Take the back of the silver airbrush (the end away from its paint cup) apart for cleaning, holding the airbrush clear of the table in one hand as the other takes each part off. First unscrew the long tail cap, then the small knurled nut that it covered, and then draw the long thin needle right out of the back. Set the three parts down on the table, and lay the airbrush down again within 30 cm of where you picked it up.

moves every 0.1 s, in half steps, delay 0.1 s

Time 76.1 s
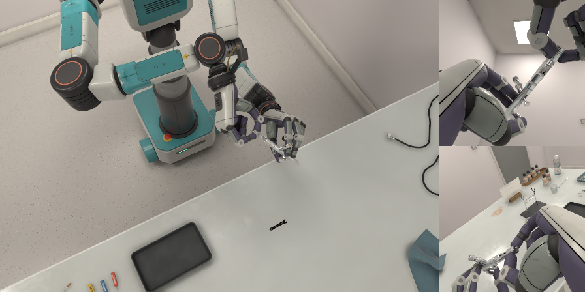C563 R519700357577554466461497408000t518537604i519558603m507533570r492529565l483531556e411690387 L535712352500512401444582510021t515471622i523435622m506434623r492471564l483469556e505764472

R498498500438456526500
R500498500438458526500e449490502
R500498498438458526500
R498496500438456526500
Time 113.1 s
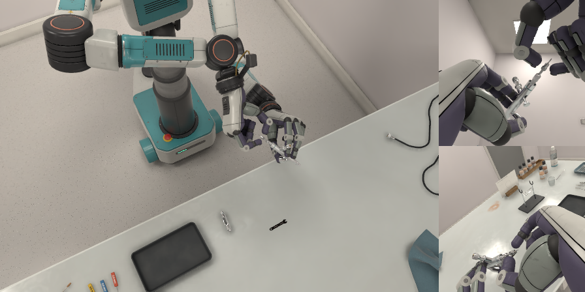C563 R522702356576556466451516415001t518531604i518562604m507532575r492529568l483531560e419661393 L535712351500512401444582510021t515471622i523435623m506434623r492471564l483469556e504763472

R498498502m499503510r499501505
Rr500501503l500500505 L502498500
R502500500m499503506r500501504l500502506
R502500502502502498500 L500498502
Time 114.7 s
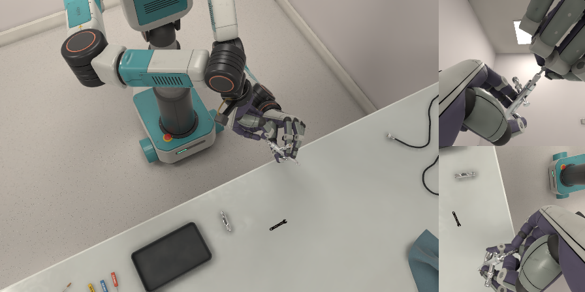C563 R523701356576555466462580546001t518534604i518563605m506536587r492531578l482532570e427674392 L535712351500512401444582510021t515471622i523435623m506434623r492471564l483469556e504763472

R500498500571552469500
R498496500571552469500
R498496498569550468500
R499500496569550468500
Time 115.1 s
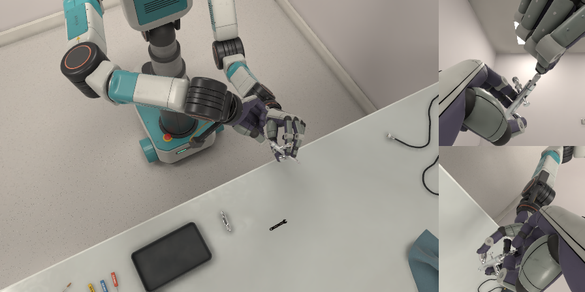C563 R523701356576556466506546589001t518534604i518563605m506536587r492531578l482532570e422683389 L535712352500512401444582510021t515471622i523435623m506434623r492471564l483469556e504763472

R498498498569550466500e447554489
R498498500569550466500
R498498498571552469500
R498500498571552469500
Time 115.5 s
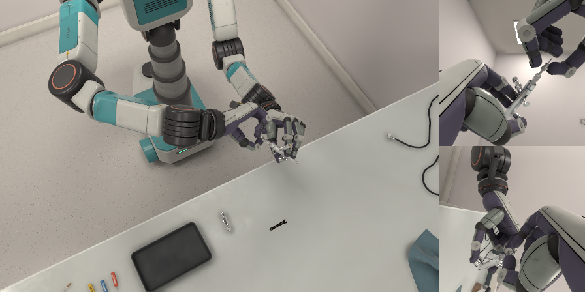C563 R523701356576555466543497590001t518534604i518563605m506536587r492531578l482532570e413692388 L535712351500512401444582510021t515471622i523435623m506434623r492471564l483469556e504763472

R500500502569550466500 L502498502
R500500502569550466500
R498500500569550468500
R500500502566548470500
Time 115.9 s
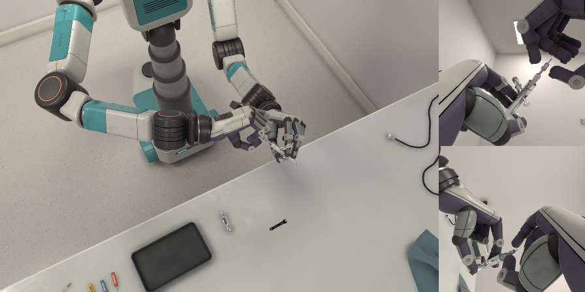C563 R523701355576556466565443551001t518534604i518563605m506536587r492531578l482532570e401703388 L535712351500512401444582510021t515471622i523435623m506434623r492471564l483469556e504763472

R499498504560544471500
R499496504556540473500e478408497 Lt502477491m501511496
R498496500556540473500
R497502496560546473500
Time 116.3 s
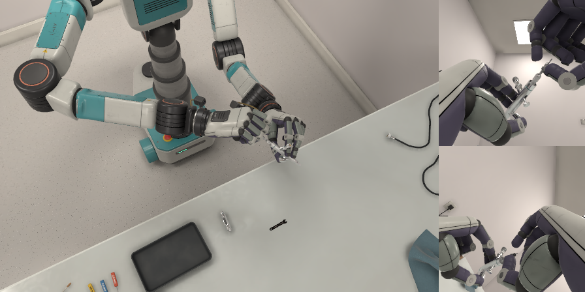C563 R523701356577555467557418496001t518534604i518563605m506536587r492531578l482532570e393691388 L535712352500512401444582510021t514471622i523435623m507434623r492471564l483469556e504763472

R496502498566550470500
R498502500570552471500
R500502500570552471500
R502500502571552469500e551506496
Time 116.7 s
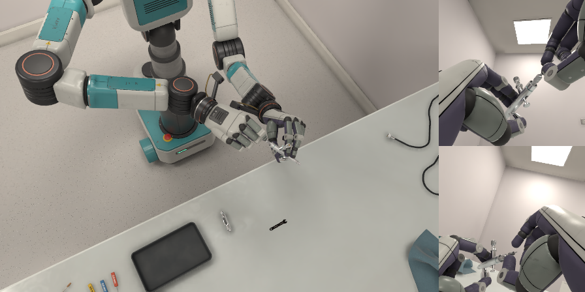C563 R522702355576555467527426438001t518534604i518563605m506536587r492531578l482532570e396684388 L535712352500512401444582510021t514471622i523435623m507434623r492471564l483469556e504763472

R501500504571552469500
R501496506571552469500e559504499
R502498502571552469500 L500500500
R506498503571552469500 L502500500t504477491
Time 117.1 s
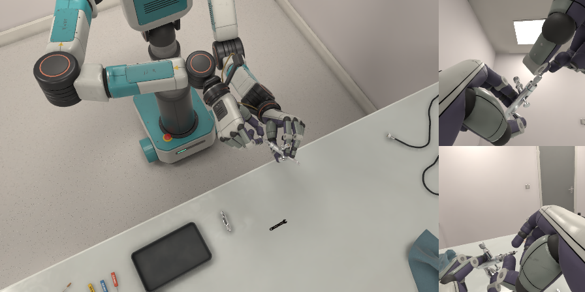C563 R521702356576555467481470407001t518534604i518563605m506536587r492531578l482532570e407685387 L535712352500512401444582510021t514471622i523435623m507434623r492471564l483469556e504763472

R504498502571552469500e562506506
R503498504571552469500
R501498504568550470500
R500498502564546472500e541506509
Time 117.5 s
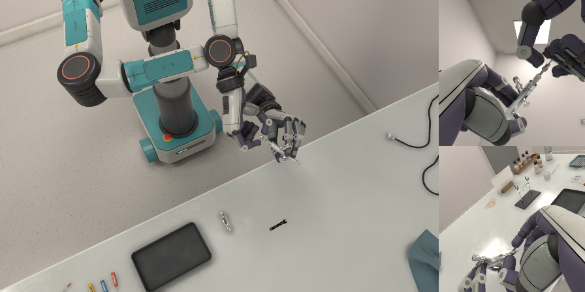C563 R522702356576555467445528421001t518534604i518563605m506536587r492531578l482532570e420687389 L535712352500512401444582510021t515471622i523435623m507434623r492471564l483469556e504763472

R500498502556542475500
R500496502545534479500
R500500502534526484500
R500500500519514492500
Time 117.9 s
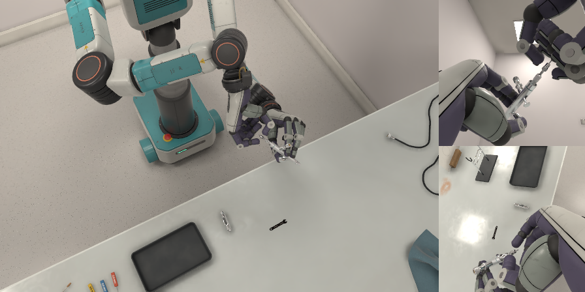C563 R523702356576555466435564459001t518534604i518563605m506536587r492531578l482532570e428689390 L535712352500512401444582510021t515471622i523435623m507434623r492471564l483469556e503763472

hold
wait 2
Rt499502500i500498500
R498498502t500505499i501495499
Rt500504500
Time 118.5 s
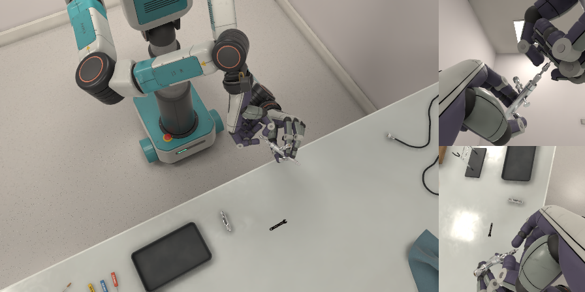C563 R523702356576556466435567464001t518534604i518563605m506536587r492531578l482532570e429689391 L535712352500512401444582510021t515471622i523435623m507434623r492471564l483469556e503763472

R500500502t500503500i501495499
Ri501495499
Rt500501500
Rt500498499i500499499
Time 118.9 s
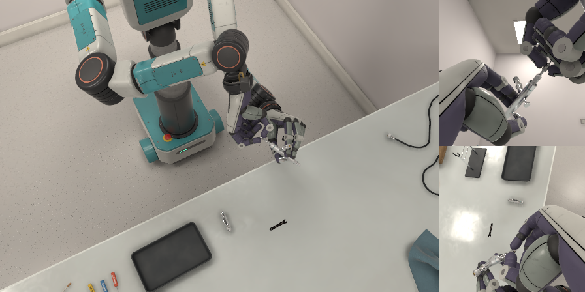C563 R523702356576556466435567464000t517538604i519557604m506536587r492531578l482532570e429689391 L535712351500512401444582510021t515471622i523435623m507434623r492471564l483469556e503763472

Rt500502497i500497498m500500498r500499498l501500499
Rt501507495i501493495m500498496r500499496l501499496
Rt501510495i502491494m500498496l502499496
Rm500498496r500499496l502499496
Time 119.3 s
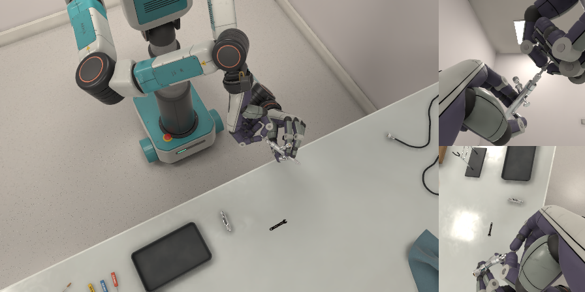C563 R523702357576556466435567464000t517538603i520554602m506535585r492531577l482532569e429689391 L535712352500512401444582510021t515471622i523435623m507434623r492471564l483469556e503763472

Rt502511494i502491494m500498496r500499496l502500496
Rm500499496r500499496l501499496
Rm501499496r500499496l501499496 L500498502
Rm501499496r500499496l500499496
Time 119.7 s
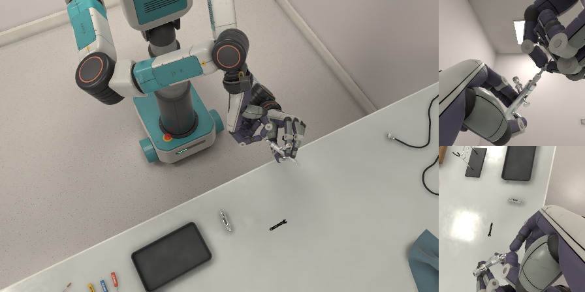C563 R523702357576555466435567464000t517539603i520554602m506533579r492529572l484530562e429689391 L535712352500512401444582510021t515471622i523435623m507434623r492471564l483469556e503763472

Rm500499496r500499496 L500498500
R500500502496496501500m500499496r500499496
R500500502485490506500m500499496r500499496l500501499 Lt504477491m498511495
R498498500476484511500
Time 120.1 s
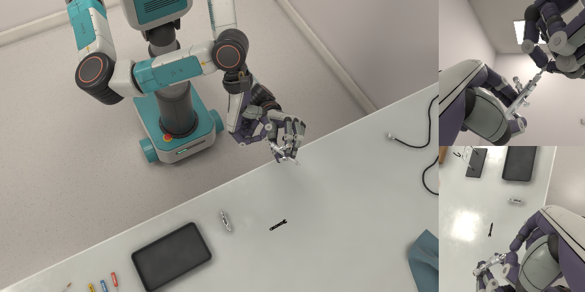C563 R523702357576555467435566463000t517539603i520554602m507532575r492528568l483530559e429689391 L535712351500512401444582510021t515471622i523435623m507434623r492471564l483469556e503763472

R498498500470478512500i502491494m500500497r500500497l500501499
R498500500464474516500
R498500500457470519500e475490493
R498500500451464522500
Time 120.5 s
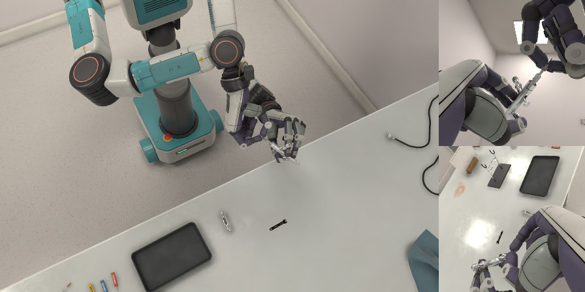C563 R522702356576555466438549439000t517539603i520553602m507532571r492528565l483531557e425689390 L535712351500512401444582510021t515471622i523435623m506435622r492471564l483469556e503763472

R498500500447462523500t502511493m500501499r500501498
R498496500444460525500
R498498500440456527500e454490494
R498498498438454528500
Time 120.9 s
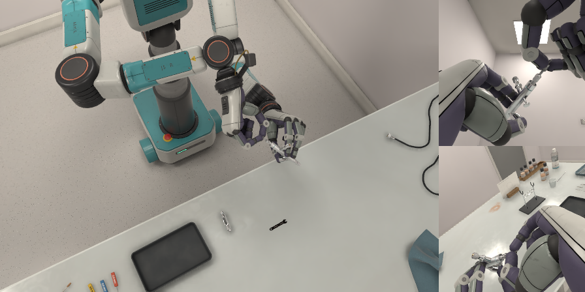C563 R522702356576556466455508411000t517539604i520553602m507532570r492529564l483531557e417687388 L535712351500512401444582510021t515471622i523435623m506435622r492471564l483469556e504764472

R498498500438454528500e448490497
R498498500438454526500
R502498500438454526500
R502500500438454526500e453492502 L500502502
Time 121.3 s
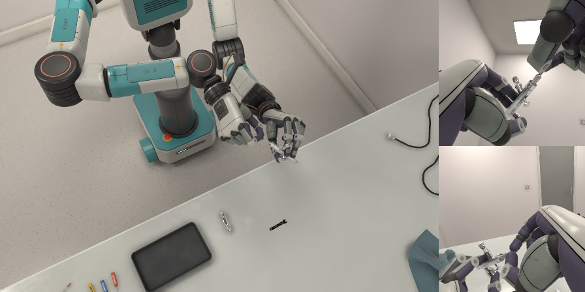C563 R522702356576556466492457410000t517539604i520553602m507533570r492529564l483531557e406685388 L535712352500512401444582510021t515471622i523435623m506435622r492471564l483469556e504763472

R500496498438454526500 Le502502500
R498494500438454526500
R500498498438454526500
R500494498438454526500 L498496500
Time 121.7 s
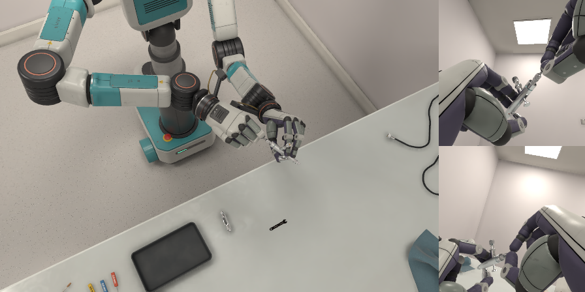C563 R522702356576556466536421451000t517539604i520553602m507533570r492529564l483531557e395684388 L535712352500512401444582510021t515471622i523435623m506435622r492471564l483469556e504763472

R500496502438454526500
R502496502438454526500
R502498502440456527500 L500500500m500510497
R500500500440456527500
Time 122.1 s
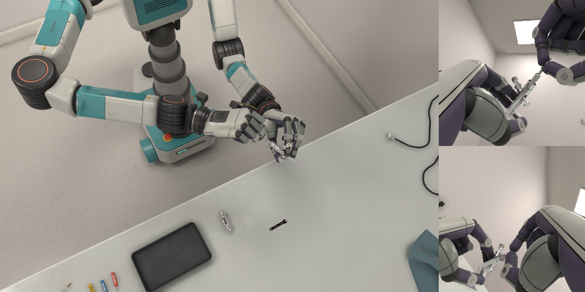C563 R523701356576555466559419501000t517539604i520553602m507533570r492529564l483531557e392691388 L535712352500512401444582510021t515471622i523435623m506435622r492471564l483469556e504763472

R500500500438454528500
R500500502438454528500
R501496506438454526500 L500496502
R501496506438454528500 L500496502
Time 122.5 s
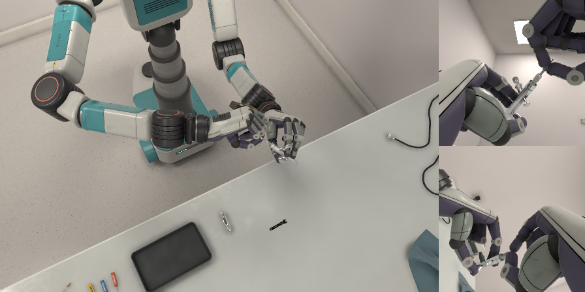C563 R522701355576555465564447555000t517539604i520553602m507533570r492529564l483531557e400704388 L535712351500512401444582510021t515471622i523435623m506434623r492471564l483469556e504763472

R501498504438454528500
R501498504438452528500
R501500504438454530500
R501500504438454530500
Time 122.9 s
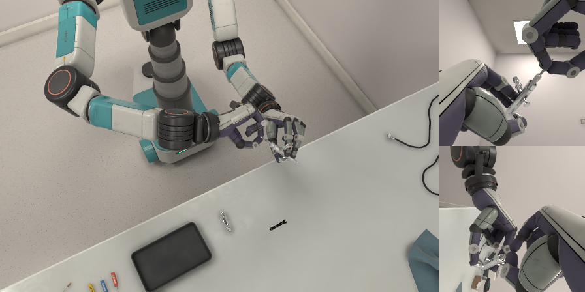C563 R523701356577555466544495590000t517539604i520553602m507533570r492529564l483531557e411695387 L535712352500512401444582510021t515471622i523435623m506434623r492471564l483469556e504763472

R499500504438454528500
R499500504438456528500
R499500504436456528500
R499498504436454530500t502512492i502492495r499500498
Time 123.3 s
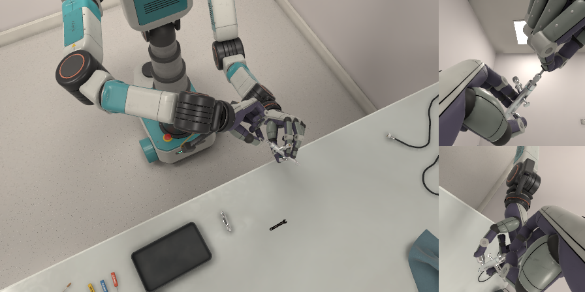C563 R523701356577555466507545589000t517539604i520553602m507533570r492529564l483531557e421684389 L535712351500512401444582510021t515471622i523435623m506434623r492471564l483469556e504763472

R499498506438454530500
R500500502438456528500
R498502500438456528500
R496500499438456528500
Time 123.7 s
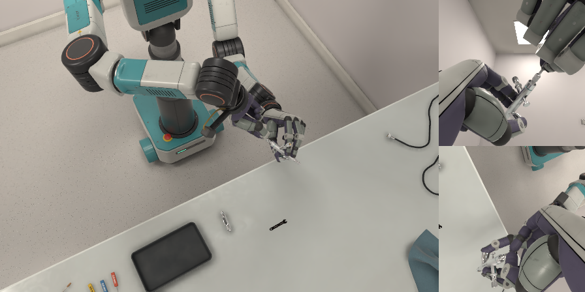C563 R523702357576555467466578552000t517539603i520554602m507533570r492529564l483531557e426675391 L535712352500512401444582510021t515471622i523435623m506434623r492471564l483469556e504763472

R498500502438456528500
R498502502438456528500
R498500502438454528500e489472505
R500500502438454528500
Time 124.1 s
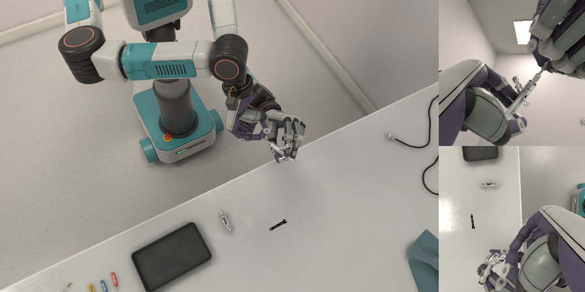C563 R522702357576555466440580495000t517539603i520554602m507533570r492529564l483531557e425669392 L535712351500512401444582510021t515471622i523435623m506434623r492471564l483469556e504763472

R500500502438456526500
R498500500440458527500
R498500500446460525500
R498500500453466520500
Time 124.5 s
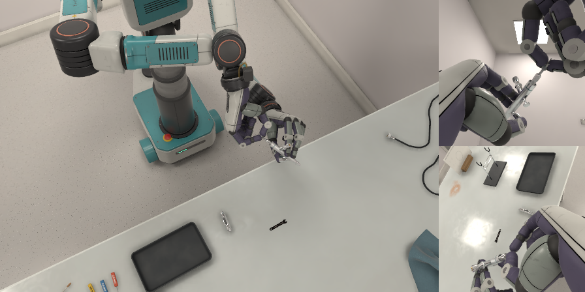C563 R522702357576555466437550441000t517539603i520554602m507533570r492529564l483531557e422664393 L535712351500512401444582510021t515471622i523435623m506434623r492471564l483469556e504763472

R498500500462472515500
R500500500474482511500
R500498500487492506500
hold
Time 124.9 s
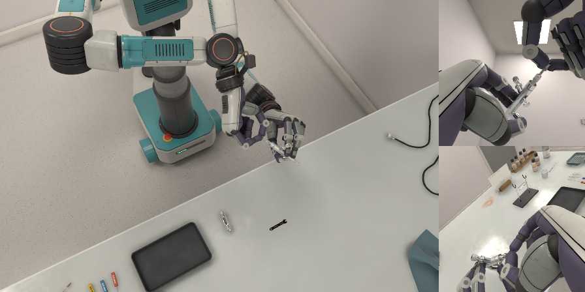C563 R522702356576555467448522417000t517539603i520554602m507533570r492529564l483531557e419663393 L535712352500512401444582510021t515471622i523435623m506434623r492471564l483469556e504763472

hold
hold
Rt501507496i501495498r500500499
Rt500501500i500499500r500500499
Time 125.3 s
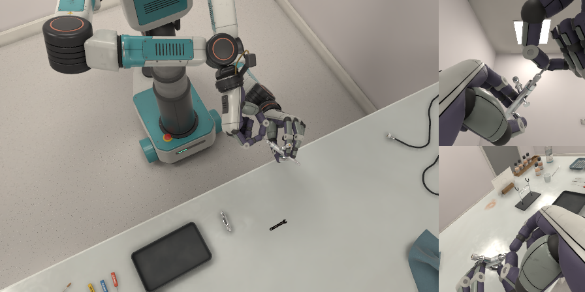C563 R522702356576556466448520417000t517539603i520554602m507533570r492529564l483531557e419662393 L535712352500512401444582510021t515471622i523435623m506434623r492471564l483469556e504763472

Rt500499500i500501500r499500500
Rr499500500
Rt500499500i500501500r500500499
R500500502t500498500i500501500r500500499
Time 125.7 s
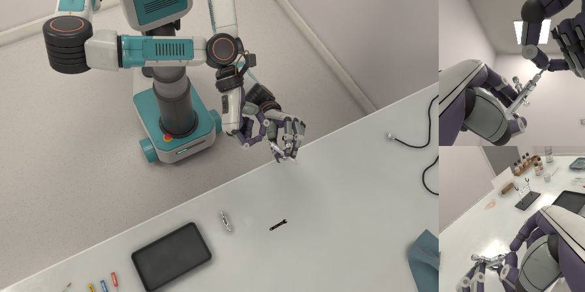C563 R522702356576556466448520417000t517538604i520555603m507533570r492529564l483531557e419662393 L535712352500512401444582510021t515471622i523435623m506434623r492471564l483469556e504763472

Rt500495500i499504501
Rt500492502i499508502m500500506r500500504l500500506
R502500500t500495501m500501505r500502510l500500505
Rt500499500i499503501m499502511l500501509
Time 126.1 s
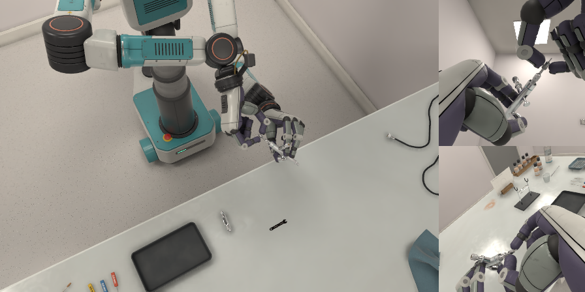C563 R522702356576556466448520417000t517531605i519561604m507533573r492528567l482531559e418662393 L534712351500512401444582510021t515471622i523435623m506434623r492471564l483469556e504763472

Rt501502499m499503509r500501505l500501505 Lt503476490i499510497
Rt500502499m499503506r499501505l500501507
Rm500501503r499501503
Rt500501500m500501503r500501503
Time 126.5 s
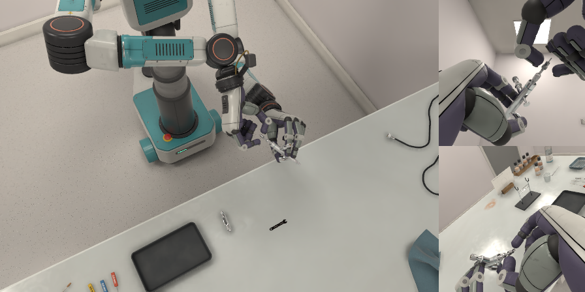C563 R522702356576556466448520417002t518532604i518563605m506535582r492530575l482531566e419662393 L535712352500512401444582510021t515471622i524435622m506434623r492471564l483469556e504763472

R498498502506506497500l500501502
R498498502521516491500m500501502
R500498502536526482500m500500502
R502500502547534478500m500500502e518508500
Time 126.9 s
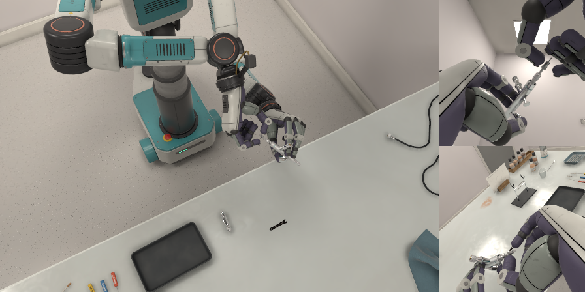C563 R522702357576556466445528422001t517533604i518563605m506536585r492531578l482532570e419663393 L535712352500512401444582510021t515471622i524435622m506434623r492471564l483469556e504763472

R502500502556540475500l500500501
R502496502564546472500
R500498500568550470500
R502498500569550468500
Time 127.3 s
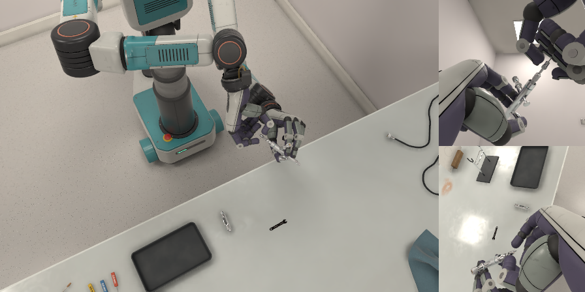C563 R522702357576555466435565461001t518533604i518563605m506536587r492531578l482532570e423666393 L535712352500512401444582510021t515471622i524435622m506434623r492471564l483469556e504763472

R502498502571550469500
R500496502571550469500
R500496500569550468500
R500498500569550468500
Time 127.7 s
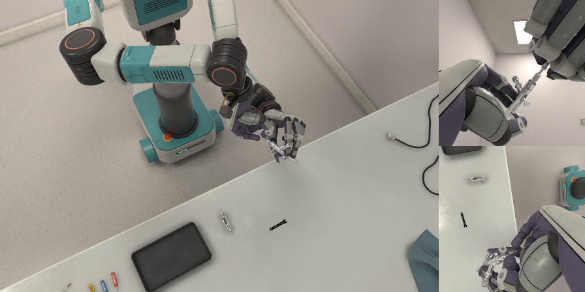C563 R523702357576555466451583527001t518533604i518563605m506536587r492531578l482532571e426672392 L535712352500512401444582510021t515471622i524435622m506434623r492471564l483469556e504763472

R500498500569550468500
R500496500569550468500 Lt502477491
R500496500569550468500
R500498498569550468500
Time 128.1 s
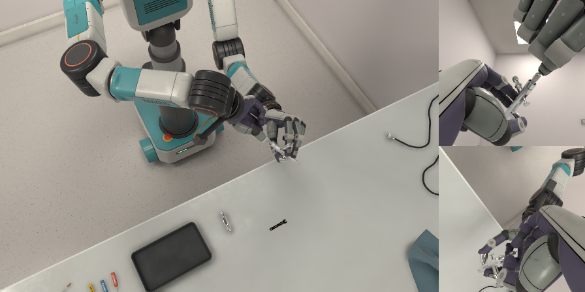C563 R523701357576555466491561579001t518533604i518563605m506536587r492531578l482532571e424680390 L535712352500512401444582510021t515471622i524435622m506434623r492471564l483469556e504763472

R499500496569550468500
R496498498569550468500
R496498499569550466500
R498498500571550467500e440554498
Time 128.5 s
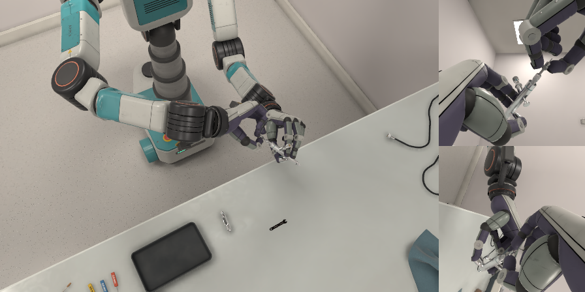C563 R523701356576556466535509593001t518533604i518563605m506536587r492531578l482532571e414692388 L535712351500512401444582510021t515471622i524435622m506434623r492471564l483469556e504763472

R498500500571550469500
R500500500569550468500
R500500500567550468500
R500500502562546470500
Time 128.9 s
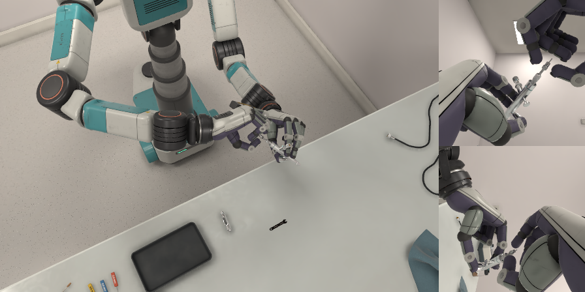C563 R522701356576556466563453562001t518533604i518563605m506536587r492531578l482532571e401702388 L535712351500512401444582510021t515471622i524435622m506434623r492471564l483469556e504763472

R500498502558542473500
R502496502554540475500
R500496502552538474500e488408498
R496498499556540473500
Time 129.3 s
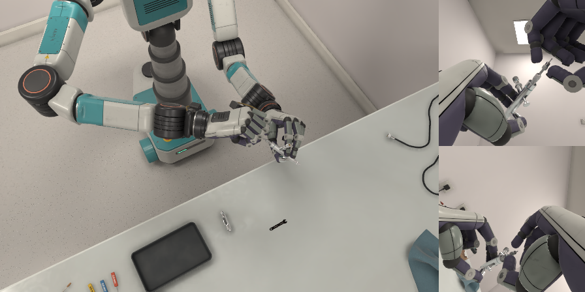C563 R523701356576556466562422511001t518533604i518563605m506536587r492531578l482532571e393694388 L535712351500512401444582510021t515471622i524435622m506434623r492471564l483469556e504763472

R497504496562546472500
R498504498568550472500
R500502500570552471500
R500500502568552470500
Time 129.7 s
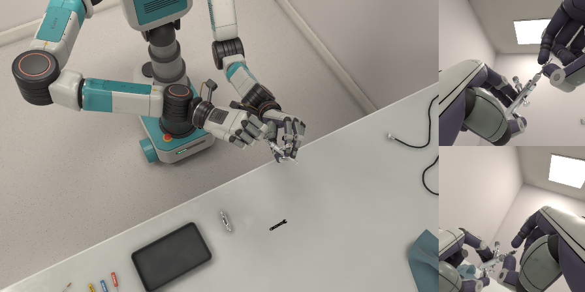C563 R522701355577555467538420454001t518533604i518563605m506536587r492531578l482532571e395683388 L535712351500512401444582510021t515471622i524435622m506434623r492471564l483469556e504763472

R500500502570552471500e551502496
R501500504571552469500 Le502502500
R501496506569552468500
R501494504569552468500e560506502
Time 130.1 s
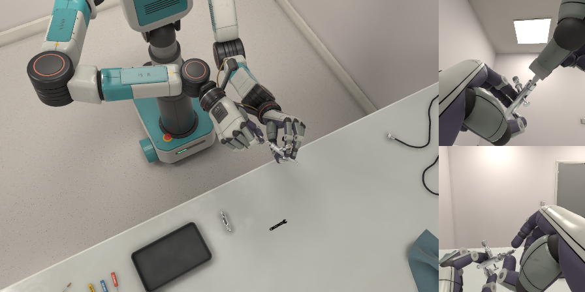C563 R521703355576556466495454412001t518533604i518563605m506536587r492531578l482532571e405684387 L535713351500512401444582510021t515471622i524435622m506434623r492471564l483469556e504764472

R504500502571552469500 L500502500
R506500503571550469500e558508505 L502500500
R503496504571550469500
R501496504568550470500
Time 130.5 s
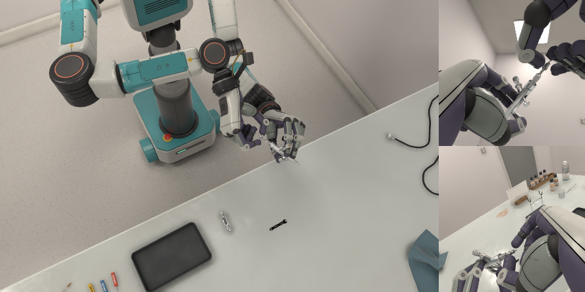C563 R522702356576555466454510412001t518533604i518563605m506536587r492531578l482532571e417686388 L535712351500512401444582510021t515471622i524435622m506434623r492471564l483469556e504764472

R502500502562546474500e539506509 L500500500
R500498502553538477500
R498496502543532481500
R498500500532524486500 L498500500
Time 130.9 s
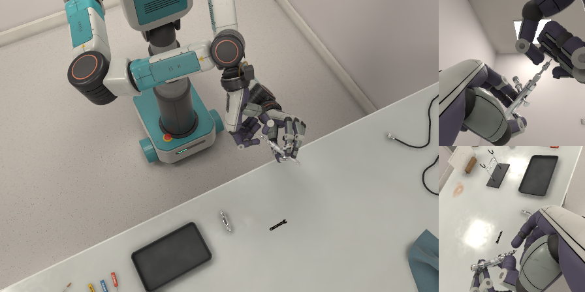C563 R522702357576555467436557448001t518533604i518563605m506536587r492531578l482532571e426687390 L535712352500512401444582510021t515471622i524435622m506434623r492471564l483469556e504763472

hold
R500500500502502498500
R500498502
hold
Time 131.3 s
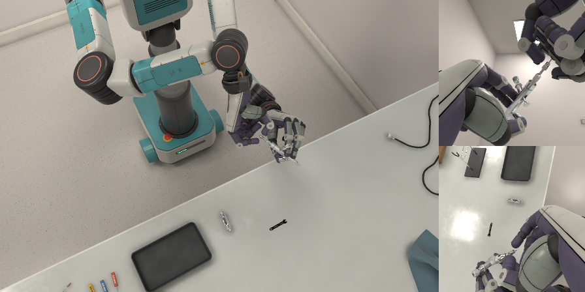C563 R522702357576555466435568465001t518533604i518563605m506536587r492531578l482532571e429688390 L535712351500512401444582510021t515471622i524435622m506434623r492471564l483469556e504763472

hold
Rt500501500i500498499
Rt500504500i501495499 L500498502
Rt500505500i501495499
Ri501495499
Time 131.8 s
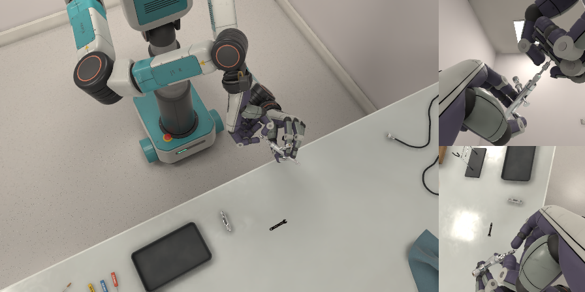C563 R522702357576555466435567464000t518535604i519559604m506536587r492531578l482532571e429688390 L535712352500512401444582510021t515471622i524435622m506434623r492471564l483469556e504763472

Ri501495499
Rt500502500i501495499
Rt500499499i500499499
Rt501504496i501496496m500499497r500499497l501500498
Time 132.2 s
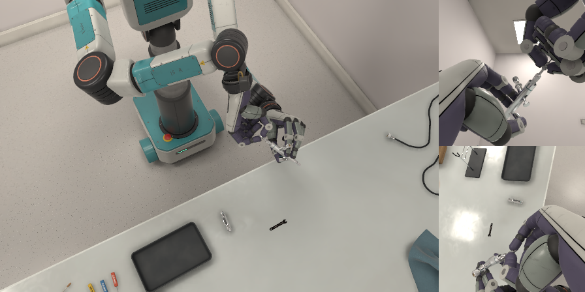C563 R522702357576555466435567464000t517538605i520555604m506536587r492531578l482532571e429688390 L535712351500512401444582510021t515471622i524435622m506434623r492471564l483469556e504763472

R500498502t501508494i501493494m500498496r500499496l502499496
Rt501509494i501492494m500498496r500499496
R498500498t501510495i502491495m500498496r500499496l502499496
Rt501511494m500498496r500499496l501499496
